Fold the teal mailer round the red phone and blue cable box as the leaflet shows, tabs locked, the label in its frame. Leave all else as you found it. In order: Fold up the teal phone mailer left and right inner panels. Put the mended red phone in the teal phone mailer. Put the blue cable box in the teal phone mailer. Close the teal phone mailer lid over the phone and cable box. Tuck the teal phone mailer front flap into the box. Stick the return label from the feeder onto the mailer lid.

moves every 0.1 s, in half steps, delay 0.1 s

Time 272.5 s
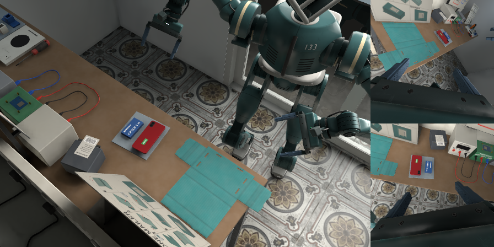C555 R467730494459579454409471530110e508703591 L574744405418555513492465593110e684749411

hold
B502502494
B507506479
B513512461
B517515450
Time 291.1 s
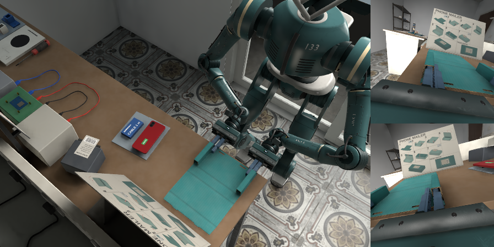C555 R521794423438500422422500562008e521783532 L554793393438499422422501562002e636757393

R527502535 L500500500
R526496534502502497500
R514466519514502486500
R502438501528502473500
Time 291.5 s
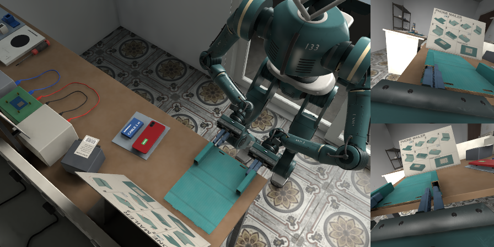C555 R526794430437504422422500563008e523783537 L554793393438500422422500562002e636756393

R492444480525504459500
R485464461515510448500
R477484448507516440500
R473496439501518433500
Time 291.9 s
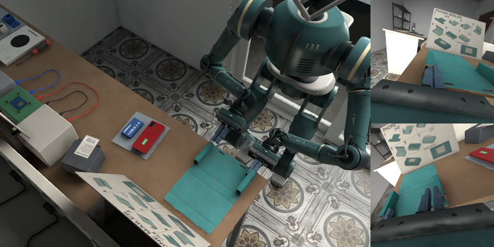C555 R523783423441541430431520569008e525784526 L554793393438500422422500562002e636756393

R471500435500520431500
R471500435499522432500
R474500435499522432500
R476498436499520432500
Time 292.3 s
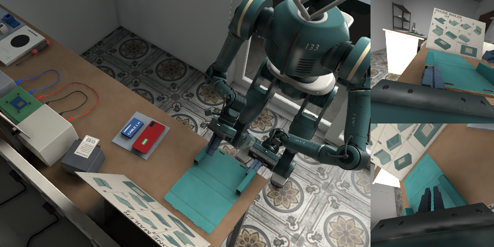C555 R517783410456565437458547578008e528784512 L554793393438500422422500562002e636756393

R476496436500520435500
R477498434502520439500
R476508431504516447500
R474520430508514459500
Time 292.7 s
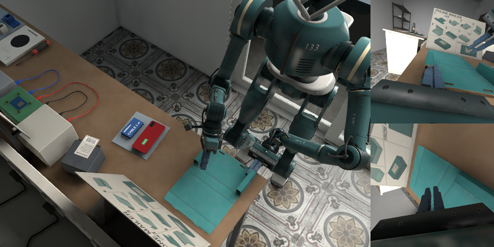C555 R511784393486582444500556583008e531775488 L554793393438500422422500562002e636756393

R474534430511510476500e498446431
R474544430515504488500e497438433
R474548437515502496500
R477546448512502501500
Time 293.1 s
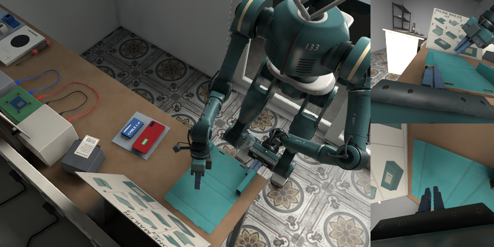C555 R507791379496588453511548587008e530765477 L554793393438500422422500562002e636756393

R483542467506500502500
R488536485 L498498499504500498500
R493522496 L496488495516500487500e507474483
L494476491530500477500e513454470
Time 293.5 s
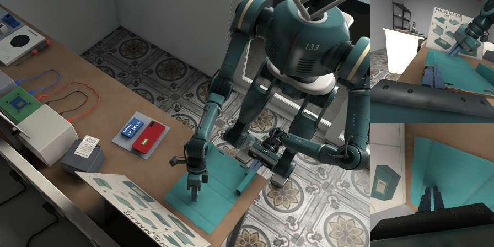C555 R505798373496590456511544589008e530755469 L554793393438503421421500562002e637756393

L492474487536500471500
L490476486536500471500
L488478482536500471500
L486478478539500471500
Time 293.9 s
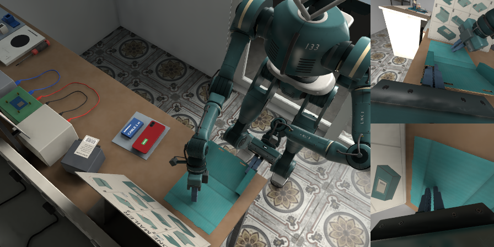C555 R505798373496590456511544589008e530755469 L552786391442536427422501562002e639746387

L484480477539500471500
L482484476537500469500
L480488472537500469500
L478490471536498471500
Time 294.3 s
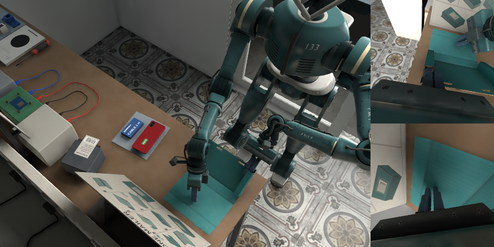C555 R505798373495589456511545589008e530755469 L549781387454567442422501563002e639735383

L477494470535498473500
L475496469535498473500
L474498466533498472500
L475500469531498475500
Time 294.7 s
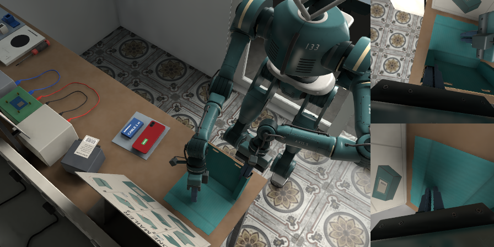C555 R505798373495589455511545589007e530755469 L545778382472589465422500563002e634726382

L483504479519498486500
hold
hold
L503508502482498512500
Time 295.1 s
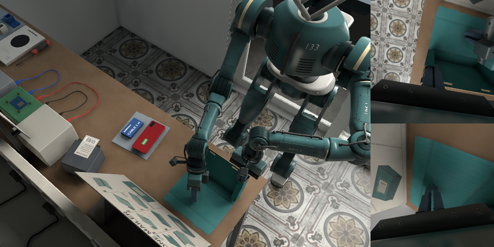C555 R505798373495589455511545589007e530755469 L543777380481596477422500563002e628724383

L511512512469498525500
L515512517464500529500
R498508506 L514512519466500526500
R493488514 L514514519468498527500
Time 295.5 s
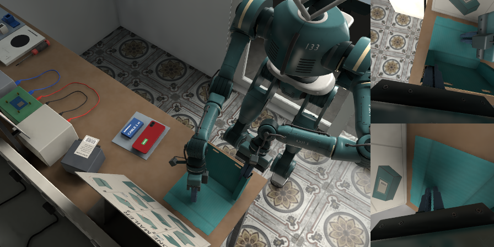C555 R504798373495589455511545589007e530755469 L546779383466583457422500563002e634727382

R486466524503502499500 L514516519468498527500
R474452528499514497500 L516518520468500527500
R467456536498526492540 L516518520468500527500e506534509
R454466544497542483540 L515520517468500527500
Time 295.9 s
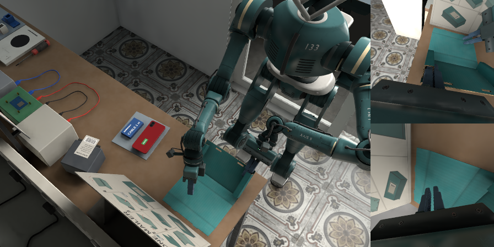C555 R501791378494590456518544588009e528757471 L550782387451561438422500562002e639734382

R445472550494556479540 L512522518466500526500
R442476555496562478540 L511524517466500526500
R444480559495562475540 L510522514469500525500
R445484564495564475540 L509524511473500523500
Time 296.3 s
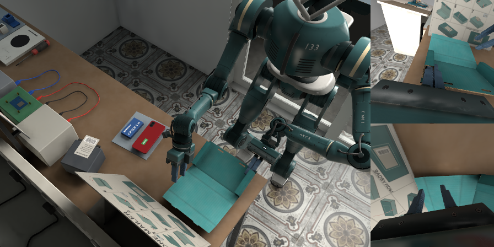C555 R487784391489589456565540565049e525762477 L553788391441530425422500562002e638746387

R447488568494564477540e505522518 L508526510477500521500
R450492575494564477500e509524518 L506526509479500517500
R454496580495564475500 L504526508481500514500
R455500585495564475500 L504518505490500508500
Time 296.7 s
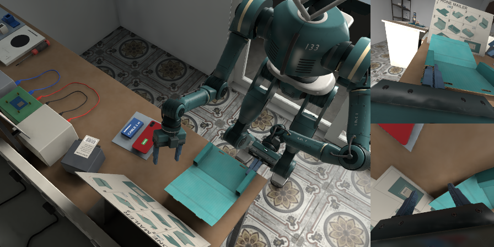C555 R477782405484590458591529528081e526766481 L554793393438510422422500562002e637752390

R456506591496564478500
R460506593496564478500
R461506592494562477500
R461512584496556478500
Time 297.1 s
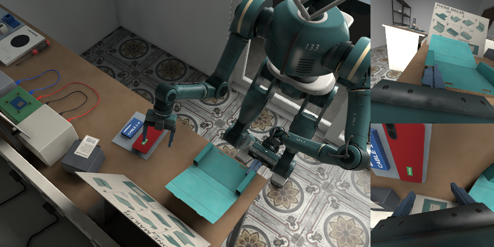C555 R467782428481591464596510473089e527772487 L554794393438505422422500562002e636755392

R462518575498548482500
R463528559498530489500
R466534540499514494500
R480524520
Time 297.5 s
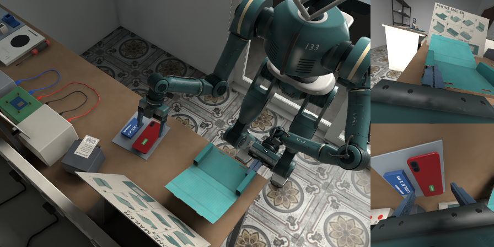C555 R460787441481592467587500451089e526774490 L554794393438505422422500562002e636755392

R494508506
hold
hold
R506510492
R510522485
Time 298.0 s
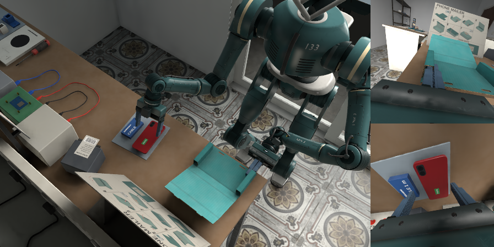C555 R458789442481593467586500450089e526775492 L554794393438505422422500562002e636755392

R506530487e517506497
R500530493
R499520497
hold
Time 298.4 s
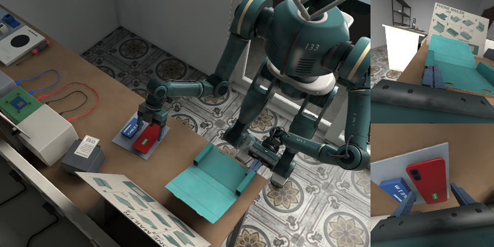C555 R459795440481593467587500450089e528776491 L554794393438505422422500562002e636755392

hold
R500500500500498500475
hold
hold
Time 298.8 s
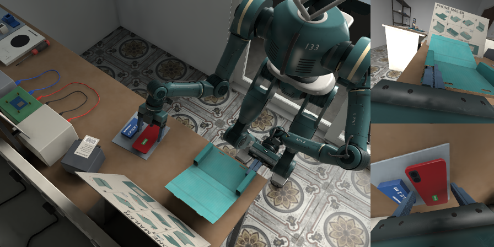C555 R459796440481593467587500450084e528776492 L554794393438505422422500562002e636755392

hold
hold
hold
R500500500500500500493
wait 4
R508472496500498500504
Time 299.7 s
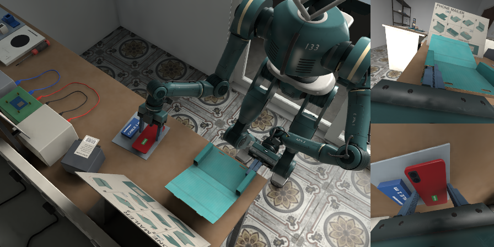C555 R459796440481593467587500451071e528776492 L554794393438505422422500562002e636755392

R518446491500494500500
R535446480500484500500
R553462471500470500500
R573480459502458501500
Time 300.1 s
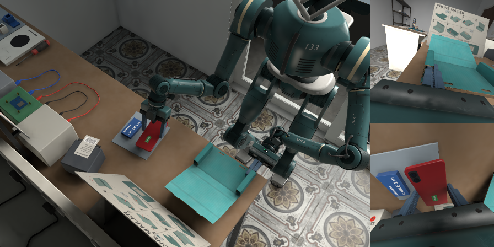C555 R465786437485593465591500459071e528774489 L554794393438505422422500562002e636755392

R588492451502450501500
R594496449500448500500
R596496449500446500500e530502484
R595498451500446500500
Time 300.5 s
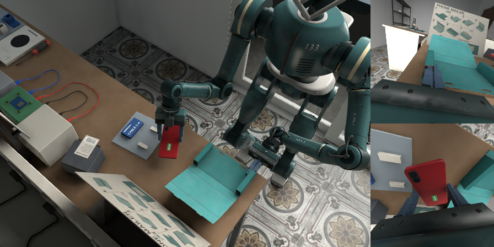C555 R484784427498593462600501496071e532775487 L554794393438505422422500562002e636755392

R596498449500444500500
R595496451500444500500e508494488
R595496451500446500500e497492493
R594496452500448500500e484490494
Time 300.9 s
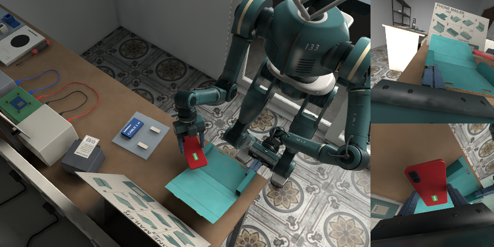C555 R506783415514593465592501538071e537774484 L554794393438505422422500562002e636755392

R591496453499448497500e473486494
R584502457499452497500e471482493
R571512466500458500500e476482493
R550528476500470500500e483492501
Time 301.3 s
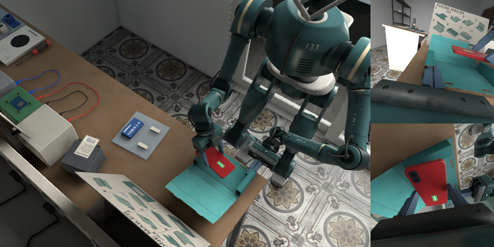C555 R526784406526593473571500570071e532771482 L554794393438505422422500562002e636755392

R527542484498484499500e493502507
R510550492
R502552497
R498544499500500500500
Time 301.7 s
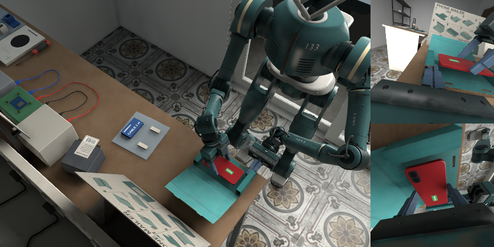C555 R531793403529593476563500578071e530771484 L554794393438505422422500562002e636755392

R497532501
R497516501
hold
hold
R500506500500500500512
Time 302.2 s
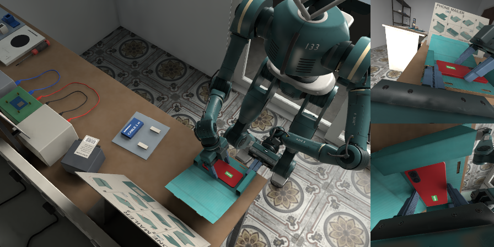C555 R531798403530592476562500578071e531773485 L554794393438505422422500562002e636754392

hold
R500506500
hold
R496488502
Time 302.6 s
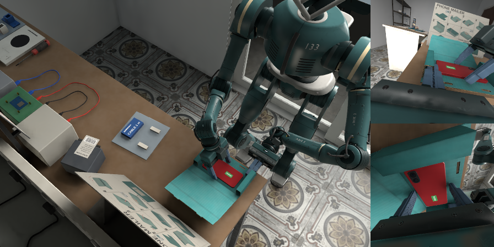C555 R531798403530592476562500578082e531773485 L554794393438505422421500562002e636755392

R492454504
R481432511499506502500
R467438521500514500500
R447458529500524500485e461496522
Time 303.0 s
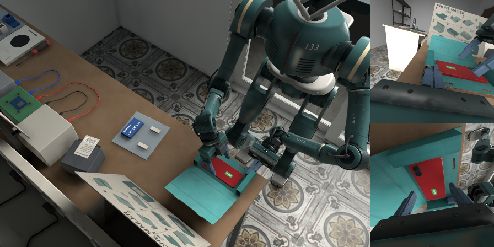C555 R528788405528593475565501576083e528771485 L554794393438505422421500562002e636755392

R426476539500536500500e436498549
R412492549501544498500e425498570
R402498557499550497500e439500574
R399500558498550499500
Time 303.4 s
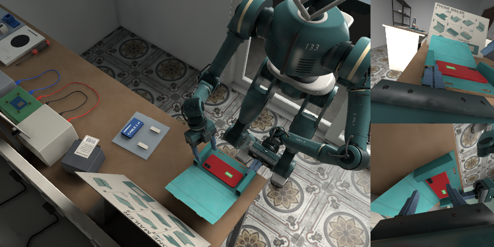C555 R514784413521593469582500558068e517770494 L554794393438505422422500562002e636755392

R397500557500550500500
R396502556500552500500
R394502559500552500500
R395502560500552500500
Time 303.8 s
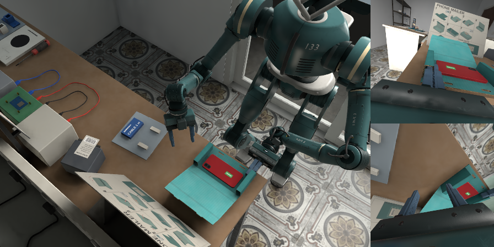C555 R491784426508592462598500521068e510771507 L554794393438505422422500562002e636755392

R395502560498552499500
R395500560498552499500
R395500560500550500500
R399504558499548502500
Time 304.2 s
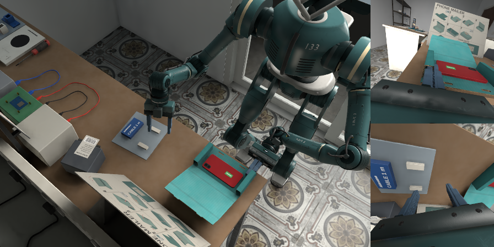C555 R467784439493592461598499481068e507771515 L554794393438505422422500562002e636755392

R407508553499544502500e489494512
R419518542500534500500
R436530527500520500500
R460530514502510501500
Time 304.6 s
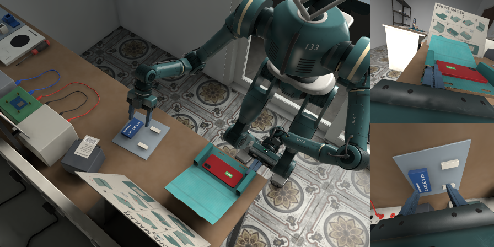C555 R447787451481592465587500451068e504769519 L554794393438505422422500562002e636755392

R482514505
hold
hold
hold
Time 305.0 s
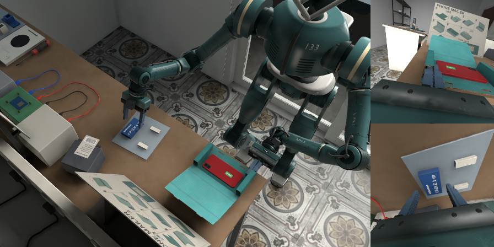C555 R441791453479592467585500447068e503768519 L554794393438505422422500562002e636755392

R499512497
R496522495
R494524494500502500500
R494524494
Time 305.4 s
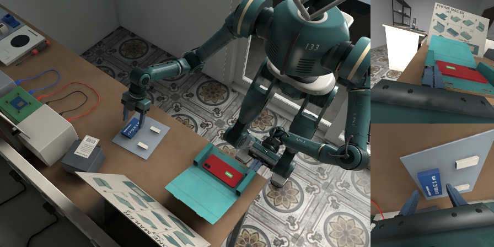C555 R441793452479592467585500447068e503769519 L554794393438505422421500562002e636755392

R494524494
R496522495
R498512496
hold
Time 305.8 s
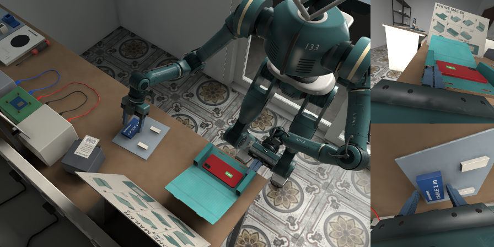C555 R440798451479592467584500446068e504769518 L554794393438505422421500562002e636755392

hold
R500500500500500500475
hold
hold
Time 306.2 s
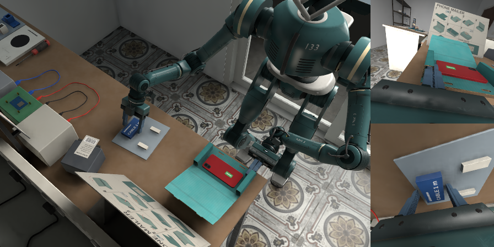C555 R440798451479592467584500446065e504769518 L554794393438505422421500562002e636755392

hold
hold
hold
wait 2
R505470496
